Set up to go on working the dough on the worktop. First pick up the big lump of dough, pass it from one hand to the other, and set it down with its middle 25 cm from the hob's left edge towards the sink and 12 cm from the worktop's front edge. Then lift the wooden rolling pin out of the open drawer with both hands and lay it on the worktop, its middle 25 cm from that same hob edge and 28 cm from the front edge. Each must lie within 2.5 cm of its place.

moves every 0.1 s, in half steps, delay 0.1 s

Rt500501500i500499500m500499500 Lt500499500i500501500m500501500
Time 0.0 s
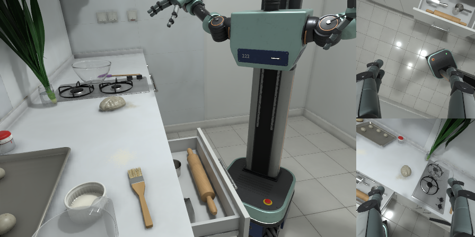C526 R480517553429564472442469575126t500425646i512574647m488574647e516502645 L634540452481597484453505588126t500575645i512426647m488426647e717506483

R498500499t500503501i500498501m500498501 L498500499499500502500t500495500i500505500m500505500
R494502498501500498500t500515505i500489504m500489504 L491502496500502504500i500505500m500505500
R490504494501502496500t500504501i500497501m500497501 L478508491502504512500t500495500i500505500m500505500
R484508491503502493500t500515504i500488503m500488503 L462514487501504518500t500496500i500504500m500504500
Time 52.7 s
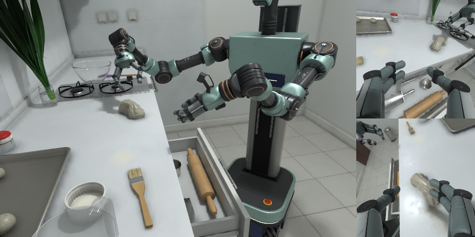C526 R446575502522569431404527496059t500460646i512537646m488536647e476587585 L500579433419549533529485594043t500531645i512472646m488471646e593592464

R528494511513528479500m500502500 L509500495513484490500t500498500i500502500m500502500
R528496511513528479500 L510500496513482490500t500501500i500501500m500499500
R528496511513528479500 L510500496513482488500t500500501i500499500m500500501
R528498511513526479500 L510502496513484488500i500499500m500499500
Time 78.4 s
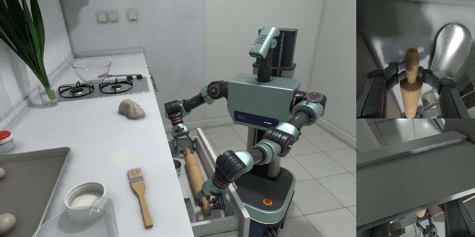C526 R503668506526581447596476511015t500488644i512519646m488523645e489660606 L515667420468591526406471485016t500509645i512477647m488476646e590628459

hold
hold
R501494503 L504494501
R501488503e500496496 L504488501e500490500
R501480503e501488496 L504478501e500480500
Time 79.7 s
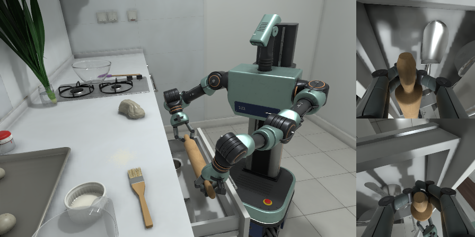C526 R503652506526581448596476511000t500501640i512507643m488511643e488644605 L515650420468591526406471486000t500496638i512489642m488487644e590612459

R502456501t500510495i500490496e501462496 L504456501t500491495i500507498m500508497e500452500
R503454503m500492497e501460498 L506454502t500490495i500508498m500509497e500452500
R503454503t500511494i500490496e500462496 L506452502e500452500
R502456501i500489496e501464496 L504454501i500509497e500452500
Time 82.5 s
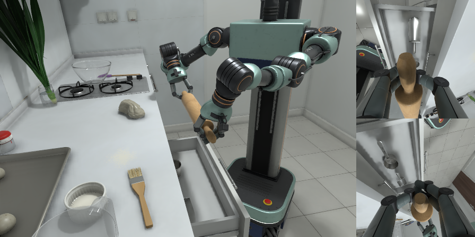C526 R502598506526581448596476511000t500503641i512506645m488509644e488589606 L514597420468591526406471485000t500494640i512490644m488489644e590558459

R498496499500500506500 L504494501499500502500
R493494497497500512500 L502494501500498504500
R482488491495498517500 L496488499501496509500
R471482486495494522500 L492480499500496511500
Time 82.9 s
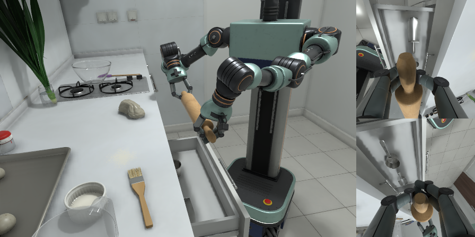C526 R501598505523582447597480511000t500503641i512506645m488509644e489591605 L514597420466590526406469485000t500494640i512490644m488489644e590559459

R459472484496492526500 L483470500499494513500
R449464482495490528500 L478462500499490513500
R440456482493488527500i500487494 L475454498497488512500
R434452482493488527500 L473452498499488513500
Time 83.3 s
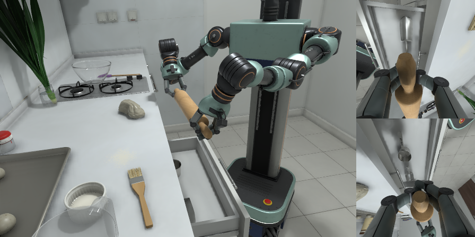C526 R492593501511583445598498518000t500503641i512506645m488509644e488594596 L510591419457587524410461481000t500494640i512490644m488489644e590560459

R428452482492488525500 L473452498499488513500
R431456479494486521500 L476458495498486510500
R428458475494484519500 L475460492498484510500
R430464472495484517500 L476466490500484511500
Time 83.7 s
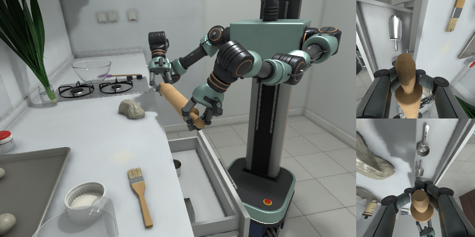C526 R476584497502581442595517527000t500503641i512506645m488509644e485591588 L502582418448583518416453473000t500494640i512490644m488489644e589555460

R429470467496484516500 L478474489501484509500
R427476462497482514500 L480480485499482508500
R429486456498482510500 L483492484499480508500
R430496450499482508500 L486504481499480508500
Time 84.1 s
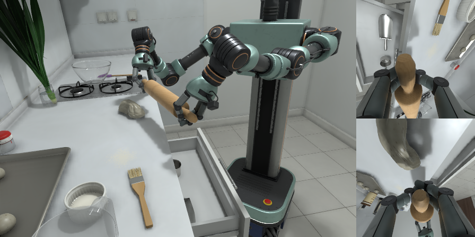C526 R459578489502580440588528539000t500503641i512506645m488509644e483588574 L496577414441580511423448463000t500494640i512490644m488489644e588551460

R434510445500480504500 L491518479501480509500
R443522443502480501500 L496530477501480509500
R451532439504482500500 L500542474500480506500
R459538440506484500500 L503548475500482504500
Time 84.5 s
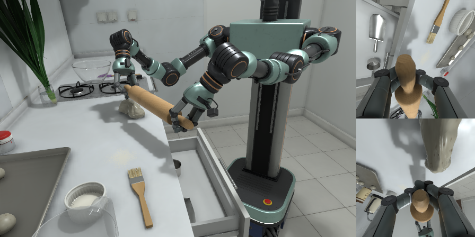C526 R444581477510580441580529553000t500503641i512506645m488509644e484582556 L493581409435576501433443452000t500494640i512490644m488489644e588556461

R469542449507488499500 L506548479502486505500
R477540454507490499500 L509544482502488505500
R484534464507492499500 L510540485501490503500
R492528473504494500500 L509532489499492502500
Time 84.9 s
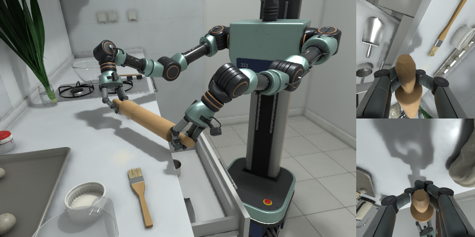C526 R436590465518583447574525563000t500503641i512506645m488509644e485570542 L492592404432574495441442444000t500494640i512490644m488489644e590563461

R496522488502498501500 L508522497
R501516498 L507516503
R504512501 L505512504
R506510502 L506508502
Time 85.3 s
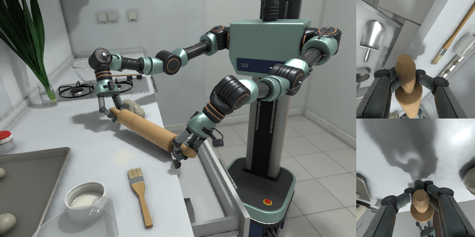C526 R434596461520584449572523566000t500503641i512506645m488509644e486563538 L493599402432573492444441442000t500494640i512490644m488489644e590566461

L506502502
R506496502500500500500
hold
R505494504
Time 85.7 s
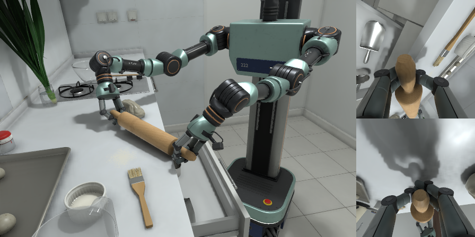C526 R434598461520584449572523566000t500503641i512506645m488509644e486565538 L493601401432573492443441442000t500494640i512490644m488489644e591566461

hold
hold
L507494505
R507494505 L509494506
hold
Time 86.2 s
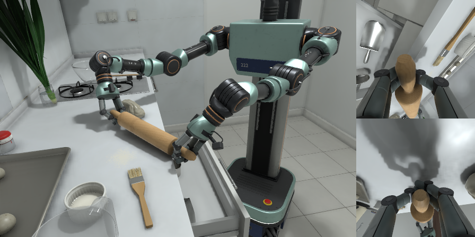C526 R434598461520584449572523566000t500503641i512506645m488509644e486565538 L493601402432573492443441442000t500494640i512490644m488489644e591566461

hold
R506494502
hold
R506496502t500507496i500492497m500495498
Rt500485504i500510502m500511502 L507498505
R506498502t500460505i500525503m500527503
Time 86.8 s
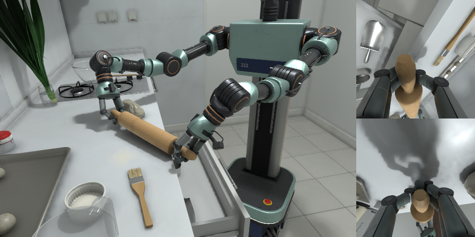C526 R435598462520584449572523566000t500503641i512506645m488509644e486565538 L493601402432573492443441442000t500494640i512490644m488489644e591567461

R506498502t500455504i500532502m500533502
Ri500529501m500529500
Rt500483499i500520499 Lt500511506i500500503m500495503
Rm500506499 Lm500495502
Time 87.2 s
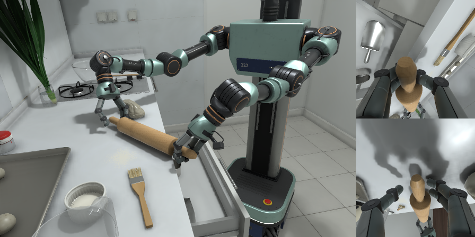C526 R435598461520584449572523566059t500461646i512535648m488540647e486565538 L493601402432573492443441442000t500494640i512490644m488489644e591568462

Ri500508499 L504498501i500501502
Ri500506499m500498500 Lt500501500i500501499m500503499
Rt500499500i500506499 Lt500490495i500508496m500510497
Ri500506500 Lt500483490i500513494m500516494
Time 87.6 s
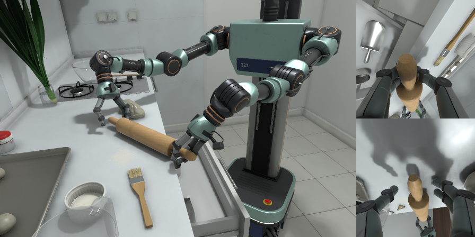C526 R435598461520584449572523566072t500455646i512543646m488546646e486565538 L493601402432573492443441442000t500503645i512490647m488484647e591567461

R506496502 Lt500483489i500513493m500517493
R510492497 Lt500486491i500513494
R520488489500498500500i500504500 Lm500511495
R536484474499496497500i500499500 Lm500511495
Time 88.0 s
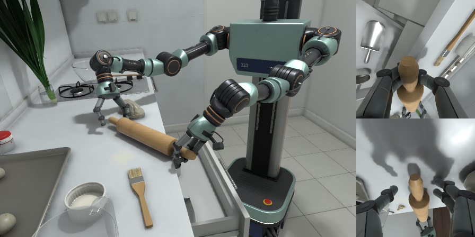C526 R435598461520584449572523566075t500454646i512548646m488545647e486565538 L493601402432573492443441442000t500496641i512493644m488491645e591567461

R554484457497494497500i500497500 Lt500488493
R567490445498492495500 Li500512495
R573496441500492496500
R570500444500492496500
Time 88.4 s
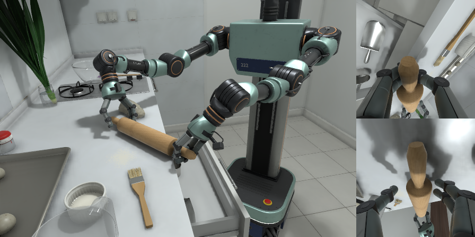C526 R445596452525583449570521569074t500454646i512546646m488545647e490565533 L493601402432573492443441442000t500496642i512493645m488491645e591567461

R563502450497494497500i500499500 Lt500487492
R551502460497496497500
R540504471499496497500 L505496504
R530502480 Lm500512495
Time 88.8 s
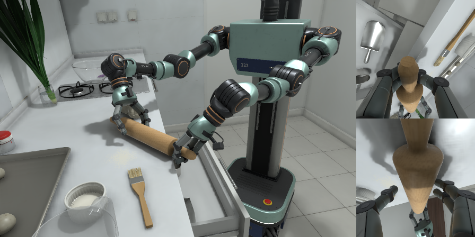C526 R458597441529581450567520572074t500454646i512546646m488545647e496565527 L493601402432573492443441442000t500496642i512493645m488491645e591567461

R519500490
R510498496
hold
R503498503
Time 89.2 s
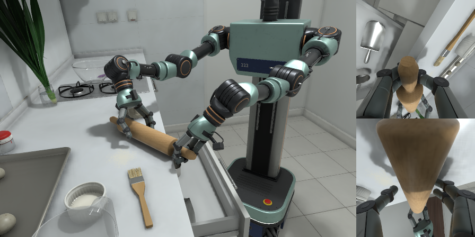C526 R462598437531581450566520572074t500454646i512545646m488545647e497564524 L493601402432573492443441442000t500496642i512493645m488491645e591567461

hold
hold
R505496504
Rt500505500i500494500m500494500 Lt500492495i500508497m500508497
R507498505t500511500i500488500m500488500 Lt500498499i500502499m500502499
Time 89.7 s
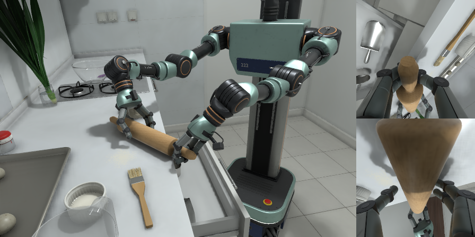C526 R462598437530581450566520572074t500454646i512545646m488545647e498564525 L493601402432573492443441442000t500496642i512493645m488491645e591567461

R508498507t500511500i500488500m500488500 Lt500501500i500499500m500499500
Rt500503500i500498500m500499500 Lt500505500i500497500m500497500
Rt500505499i500496500m500496500 Lt500519502i500488501m500488501
Rt500511498i500492499m500492499 Lt500524503i500480501m500477501
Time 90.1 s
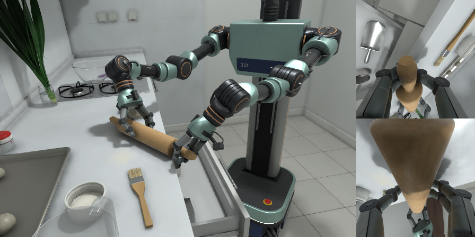C526 R463598438530581450566520572054t500464646i512535646m488535647e498566525 L493601402432573492443441442000t500498642i512490645m488488646e591567461

Rt500519495i500485497m500484497 Lt500533503i500472501m500467499
Lt500527501i500477500m500475499
Rt500518496i500485497m500484497 Lt500518500i500488500m500490499
Rt500517496i500485497 Lt500509500m500502501
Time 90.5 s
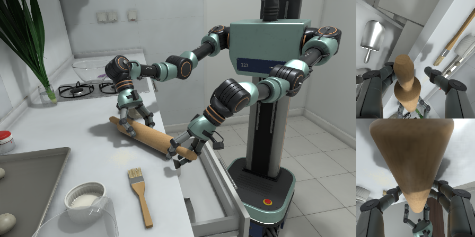C526 R463598438531581450566520572049t500467645i512534646m488534646e498566525 L493601402432573492444441442052t500531646i512465647m488458646e591567461

Lm500505501
hold
Lm500502500
hold
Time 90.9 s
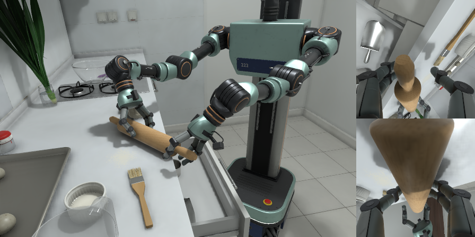C526 R463598438531581450566520572049t500467645i512534646m488534647e498566525 L493601402432573492443441442062t500540646i512461647m488461647e591567461

hold
R501496503 L504498501
hold
R501496503
hold
R504496501500500500500
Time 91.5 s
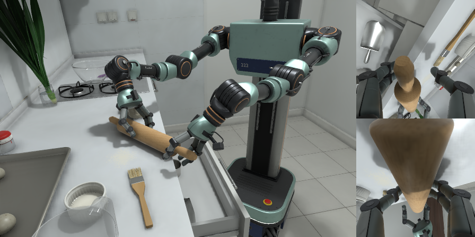C526 R463598437531581450566520572049t500467645i512534646m488534647e498566525 L493601402432573492443441442062t500540646i512461647m488461647e591566461

R503496503
R495496507 L509494506
R486498514500504500500 L518490509
R470498527500508500500 L533480513
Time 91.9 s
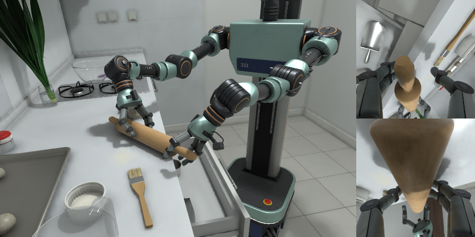C526 R462598438531581450566519573049t500467645i512534646m488533647e497565525 L493601402432573492444441442062t500540646i512461647m488461647e591567461

R457498537500510500500 L546466514
R448498544500512500500 L554454511502502501500
R445500547500514500500 L557442508
R443500546500516500500 L557440503502502501500
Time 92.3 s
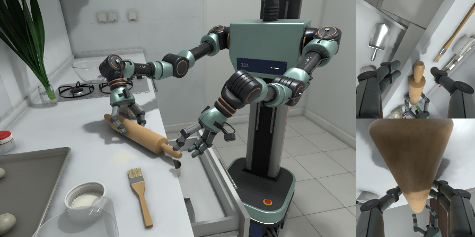C526 R453598444527581448571519568049t500467645i512534646m488533647e493565529 L502595404432573493444441442062t500540646i512461647m488461647e594578463

R442500548500516500500 L554440500504504501500
R444500549500516500500 L545448501
R444500549500516500500 L536456502501502503500
R446500549500516500500 L523472503
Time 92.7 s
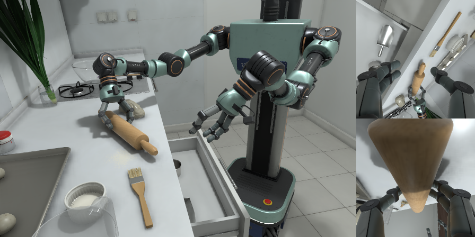C526 R440598454521581445578519559049t500467645i512533646m488533647e488565535 L513582404431572495443442442062t500540646i512461647m488461647e598579461

R445498551500518500500 L514484502
R447498552500518500500 L508490501
R448498554501518503500
R452498554501518503500
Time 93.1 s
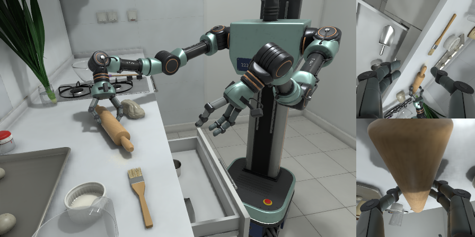C526 R426598465514581443586519548049t500467645i512533646m488533647e483565543 L517578404430572495443441442062t500540646i512461647m488461647e599580459

R452498556500520500500
R453498557500520500500
R457498558500520500500
R462498556500518500500
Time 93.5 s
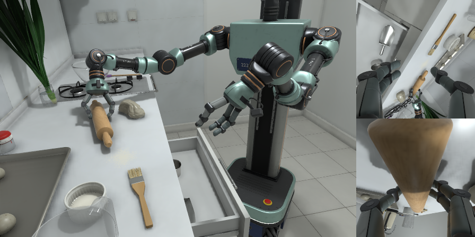C526 R415598476506581442591519536049t500467645i512533646m488533647e480565549 L517578404430572495443441442062t500540646i512461647m488461647e599580459

R465498555500518500500
R472498547500516500500
R477498540500514500500
R487498527500510500500 L502498501
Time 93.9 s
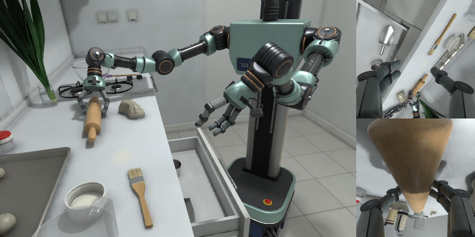C526 R407598487499581441595519524049t500467645i512533646m488533647e478568556 L517578404430572495443441442062t500540646i512461647m488461647e599580459

R493498519
R499498508499504502500
hold
hold
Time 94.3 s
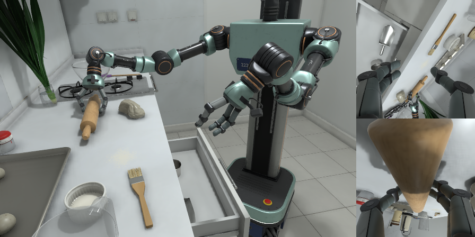C526 R405598491495581441596519519049t500467645i512533646m488533647e477569559 L517578404431572495443441442062t500540646i512461647m488461647e599580459

hold
R501498503
hold
L500498500
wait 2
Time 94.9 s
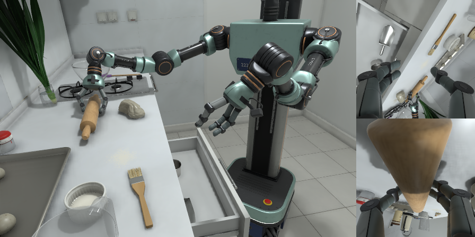C526 R405598491495581441596520519049t500467645i512533646m488533647e477569560 L516578404431572495443441442062t500540646i512461647m488461647e599579459

Rt500516496i500487497m500486497
R503496503t500507499i500494499m500494499
Rt500499500i500501500m500501500
R501496503500500500500t500498500i500502500m500502500
Rt500497500i500503500m500503500
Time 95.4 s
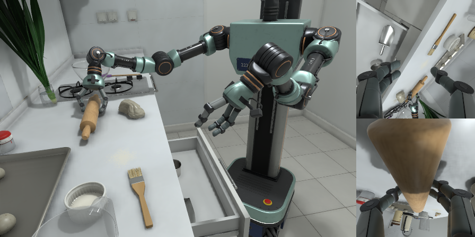C526 R404598492495581441596520519052t500465645i512535646m488535647e477569560 L516578404431572495443441442062t500540646i512461647m488461647e599579459

R504494500t500496500i500503500m500503500
R506492502t500491500i500509500m500509500
R505488504t500488500i500512500m500512500
R506476513t500490500i500509500m500509500 L504498501
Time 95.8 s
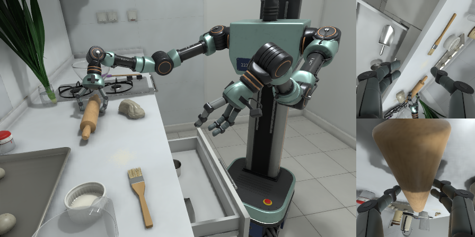C526 R404597492495581441596520519065t500459645i512541646m488541647e477569560 L516578404431572495443441442062t500540646i512461647m488461647e599579459

R506462522
R507452531
R506444533
R507432537
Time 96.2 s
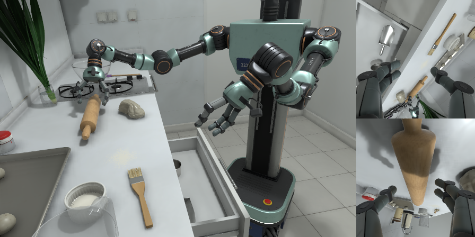C526 R405589497495581441596520519079t500451645i512547646m488548647e476568563 L516578404431572495443441442062t500540646i512461647m488461647e599579459

R508422540
R507420537
R506430533
R507444526
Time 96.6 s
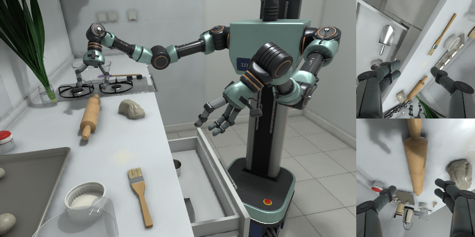C526 R405573505495581441596520519079t500451645i512547646m488548647e474563567 L516578404431572495443441442062t500540646i512461647m488461647e599579459

R504456521
R505472515
R505482509
hold
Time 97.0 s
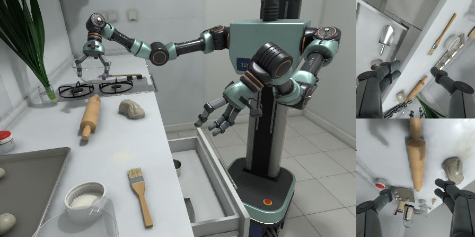C526 R406566509495581441596520519079t500451645i512547646m488548647e473559568 L516578404431572495443441442062t500540646i512461647m488461647e599579459

hold
hold
hold
hold
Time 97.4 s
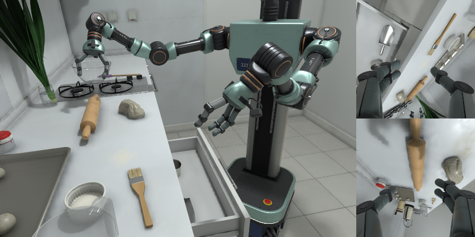C526 R406565509495581441596520519079t500451645i512547646m488548647e473558568 L516578404431572495443441442062t500540646i512461647m488461647e599579459

R504498500
hold
R504498500
hold
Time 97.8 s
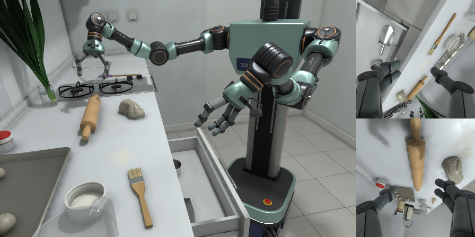C526 R406565509495581441596520519079t500451645i512547646m488548647e473558568 L516578404431572495443441442062t500540646i512461647m488461647e599579459

hold
hold
hold
hold
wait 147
done
